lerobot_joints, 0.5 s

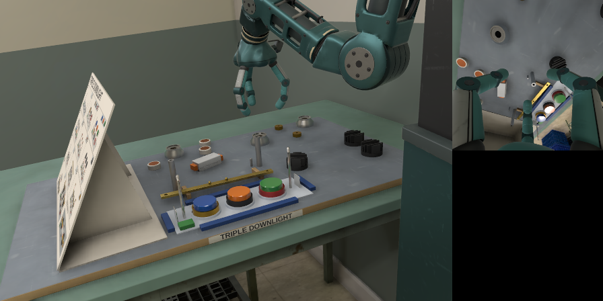R joints -31 6 117 -16 -86 -159, 413 168 978, -1 0 -100, -99 -12 1, 76, tips 0 -46 152, 40 23 152, -40 23 152. Torso joints 799. Base. Camera -470 389 1219, 92 -13 -36, -19 -98 -11
{"j1.pos": -31.3, "j2.pos": 5.8, "j3.pos": 116.7, "j4.pos": -15.5, "j5.pos": -85.7, "j6.pos": -159.4, "grip.pos": 51, "thumb_x.pos": 0.0, "thumb_y.pos": -46.3, "thumb_z.pos": 152.3, "index_x.pos": 40.0, "index_y.pos": 23.1, "index_z.pos": 152.1, "middle_x.pos": -39.6, "middle_y.pos": 22.9, "middle_z.pos": 152.1, "t1.pos": 799.2, "forward.pos": 0.0, "left.pos": 0.0, "turn_left.pos": 0.0}

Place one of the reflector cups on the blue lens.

{"j1.pos": -21.7, "j2.pos": 18.0, "j3.pos": 99.3, "j4.pos": -10.8, "j5.pos": -78.5, "j6.pos": -165.3, "grip.pos": 52, "thumb_x.pos": 0.0, "thumb_y.pos": -46.5, "thumb_z.pos": 152.3, "index_x.pos": 39.7, "index_y.pos": 23.0, "index_z.pos": 152.2, "middle_x.pos": -40.1, "middle_y.pos": 22.7, "middle_z.pos": 152.2, "t1.pos": 799.2, "forward.pos": 0.0, "left.pos": 0.0, "turn_left.pos": 0.0}
